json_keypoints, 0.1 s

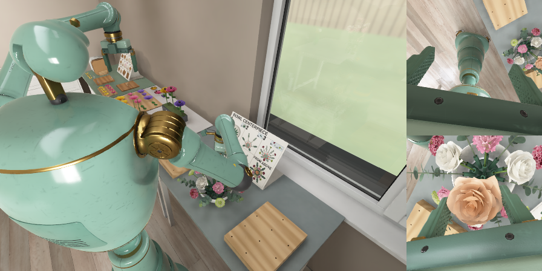R 351 -356 1087, -11 19 -98, 99 5 -10, 71. L 486 69 1493, 0 0 -100, 0 -100 0, 110. Base. Camera -399 -400 1816, 79 10 -61, 11 -99 -3
{"right": {"points": [364.2, -379.3, 1204.4, 305.7, -358.5, 1092.1, 395.9, -354.2, 1082.6]}, "left": {"points": [486.8, 68.6, 1613.1, 486.5, 3.6, 1493.1, 486.4, 133.6, 1493.2]}, "base": [0.0, 0.0, 0.000]}

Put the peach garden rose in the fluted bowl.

{"right": {"points": [362.4, -379.5, 1184.0, 308.4, -358.7, 1071.1, 389.9, -354.7, 1062.7]}, "left": {"points": [486.4, 68.5, 1613.3, 486.0, 3.5, 1493.3, 486.0, 133.5, 1493.3]}, "base": [-0.2, 0.1, 0.000]}
